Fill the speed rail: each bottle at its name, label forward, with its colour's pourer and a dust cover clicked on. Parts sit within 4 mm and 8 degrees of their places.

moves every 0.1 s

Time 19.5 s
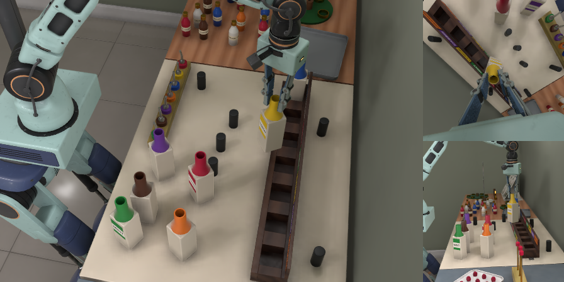C551 R536716457500600500422500562026e451625464

R506502469500519500500
R507502469500519500500
R507503469500519500500
R507504469499518500500
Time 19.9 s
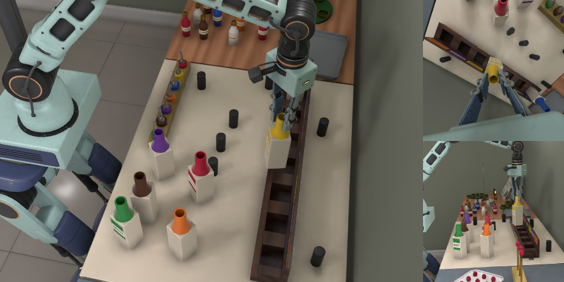C551 R539717444500600500443499582026e455629460

R506506470499516500500
R506508471500512499500
R506511473500509499500
R504511481499505500500
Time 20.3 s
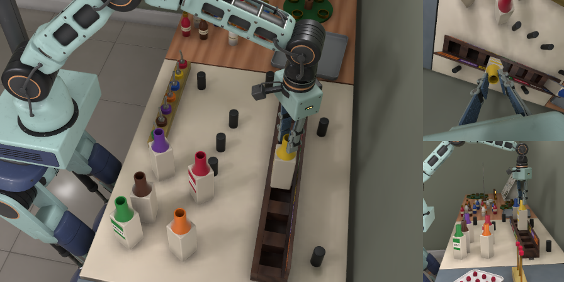C551 R542721431500600500460500592026e459633455

R502510490499502500500
R501505497
hold
hold
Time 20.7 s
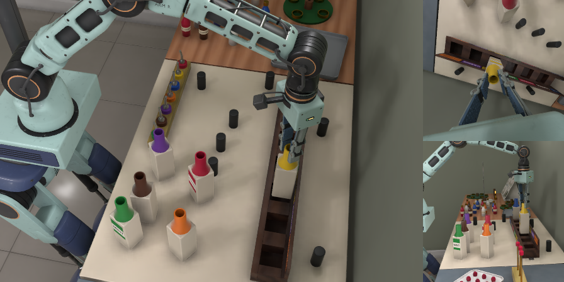C551 R543724428500600500462501592026e461635454

hold
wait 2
R499501500
R498504500
R499508500
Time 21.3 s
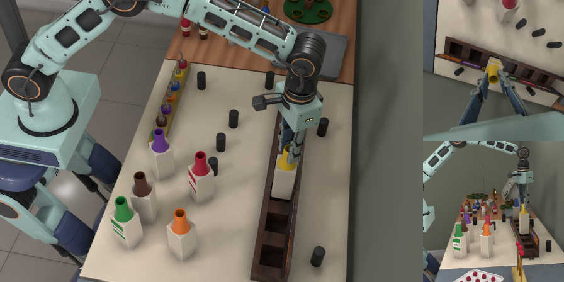C551 R542725428501600499462501592026e460634454

R499512500
R500516500501500501500
R500516500
R500516500500501500500
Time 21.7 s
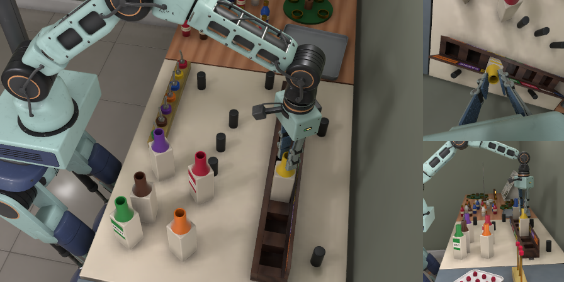C551 R542732428500600500462500592026e462636454

R499513500
R499509500
R500505500
R500502500
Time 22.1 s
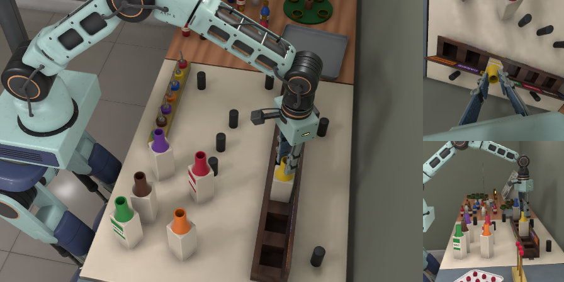C551 R542736428500600500463500593026e463637454

hold
hold
R500501500500500500522
hold
R500500500
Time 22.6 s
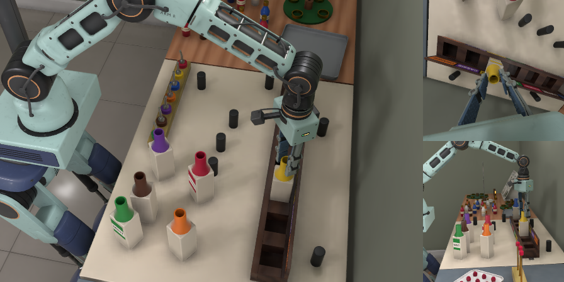C551 R542736428500600500463500593038e463637454

hold
hold
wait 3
R500495500
R500489500
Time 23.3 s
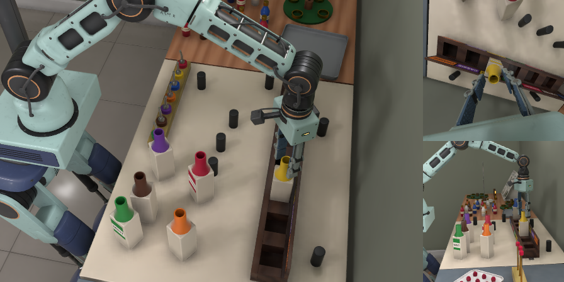C551 R542735428500600500463500593048e463637454

R498481500500499500500
R495478500500498500500
R487479501500496500500
R479485502500492500500
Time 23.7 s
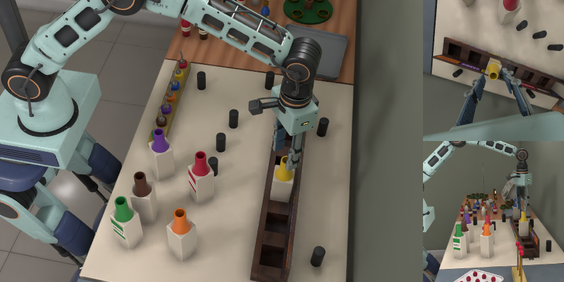C551 R539727428500600500460500591048e459633455

R474489503500488500500
R473492503500485500500
R471494503500482501500
R471496503500481501500
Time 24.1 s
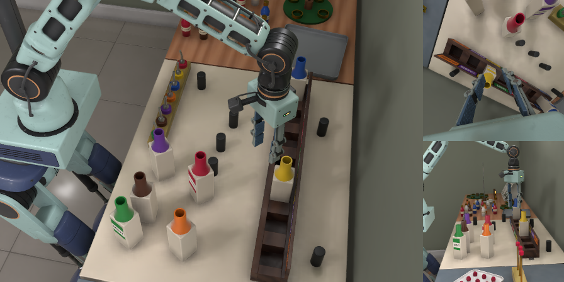C551 R527723430501600500441501580048e448624456

R471497503500481501500
R471497503500481500500
R471497503500481500500
R472498502500481501500
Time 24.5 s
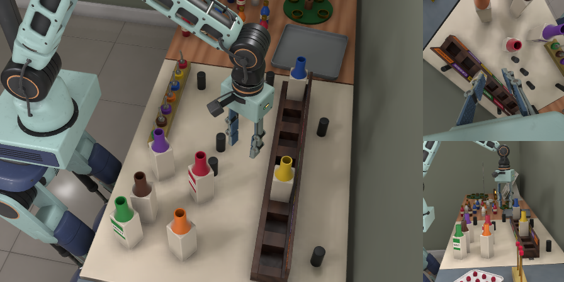C551 R515722431501600500420501560048e437617456

R472499502500481501500
R472500503500481501500
R470501503500482501500
R472503503501484500500
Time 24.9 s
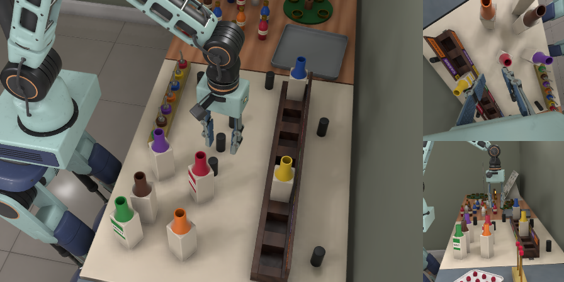C551 R502722432500600499406500535048e427613456

R473506503501487500500
R476509502500491501500
R483511502500495501500
R492510501500498500500
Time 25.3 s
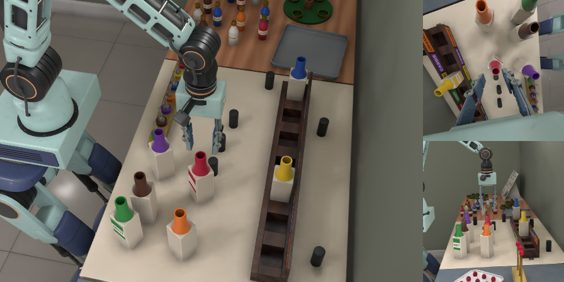C551 R492725433500600500402500521048e421610457

R497506500
hold
hold
R500500500
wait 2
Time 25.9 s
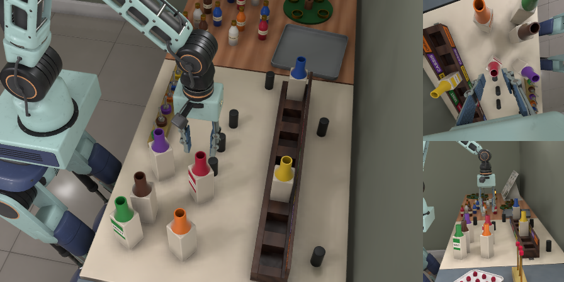C551 R491727433500600500402500520048e421610457

R500505500
R500511501
R500518501
R500522500
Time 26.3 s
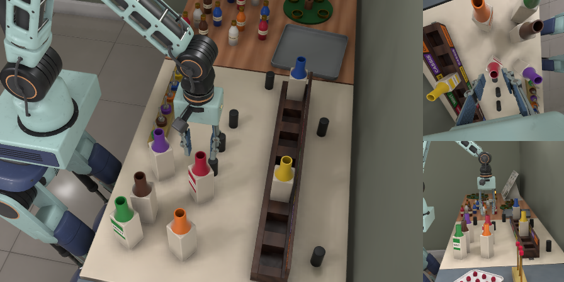C551 R491732434500600500402500520048e423611457

R500519500
R500513500500500500460
R499508500500500500460
R500504500500500500460
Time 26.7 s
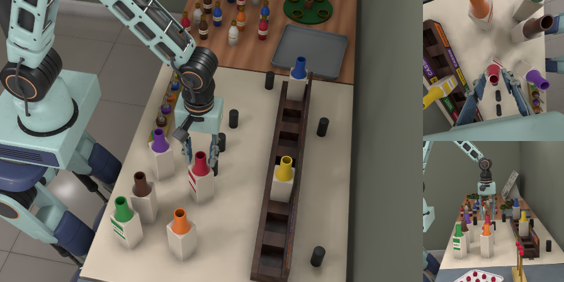C551 R491738434500600500402500520040e427612456

R500501500500500500460
hold
hold
hold
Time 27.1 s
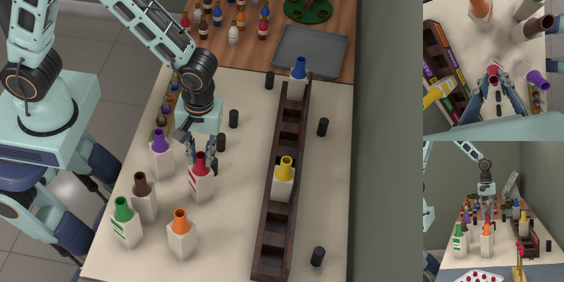C551 R491738434500600500402500520026e427612456

hold
R500494500
R500487500
R502473501500501500500
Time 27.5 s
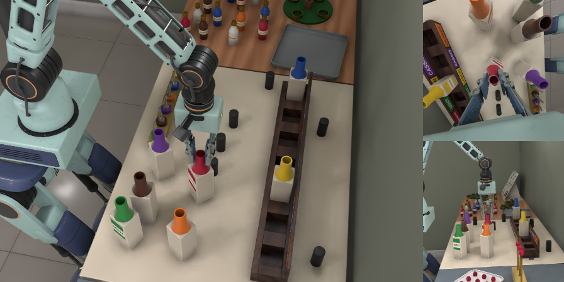C551 R491736434500600500402500520025e426612456

R503461502500503500500
R510454506500505500500
R516455511500508500500
R526462517500511500500
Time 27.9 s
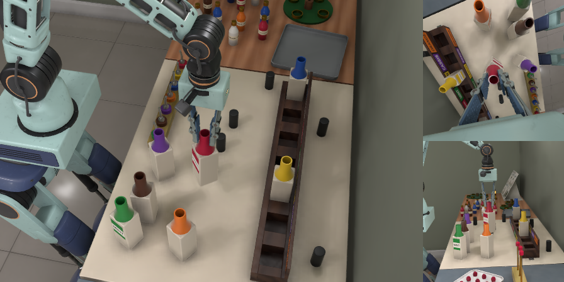C551 R495718436499600500404499528025e420610458

R534472522500513499500
R540485525500514499500
R544495528500515500500
R545504529500515500500
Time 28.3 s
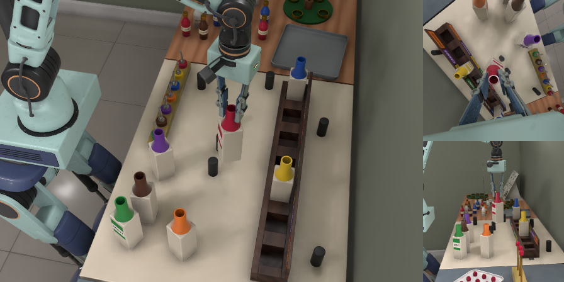C551 R512710447499600500412499547025e430613460

R545509529500515499500
R543512528500515499500e536519505
R543513528500516499500
R543515528500514499500
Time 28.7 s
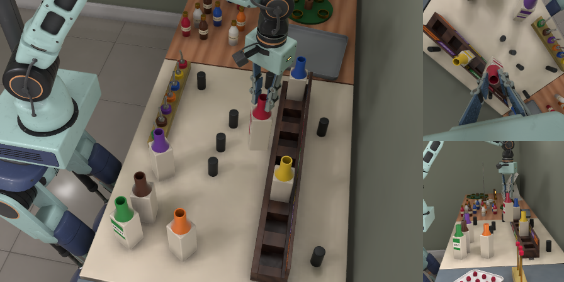C551 R531715459499600500425499566025e447622463

R542516528500512499500
R539516525500510499500
R533514521501507499500
R522511514
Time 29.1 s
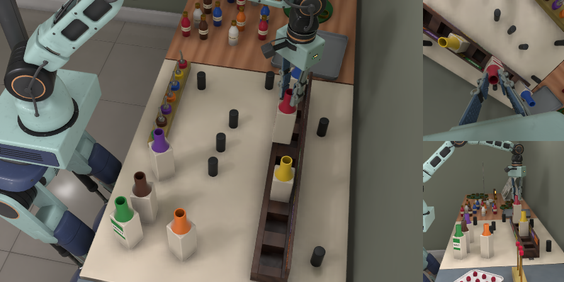C551 R548722470499600500436499577025e462636468

R512508507500501498500
R505504503500501499500
hold
hold
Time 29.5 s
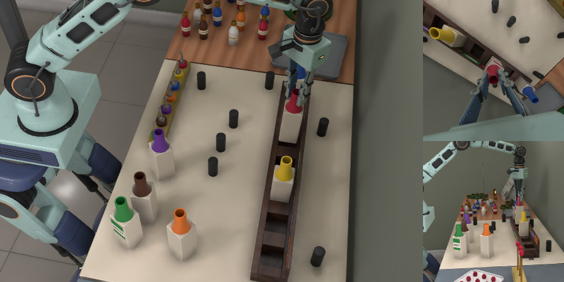C551 R551724473500600500437500578025e465639469

hold
hold
hold
R500501499
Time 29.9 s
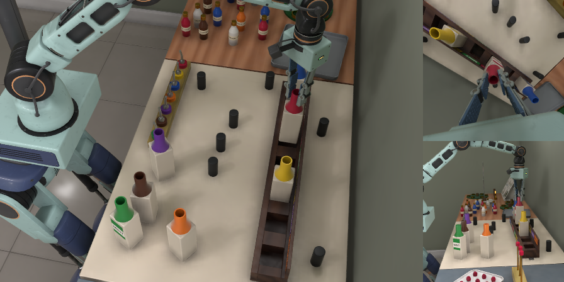C551 R551724472500600500437500578025e465639469

R501503499
R501508499
R500512499
R499516499
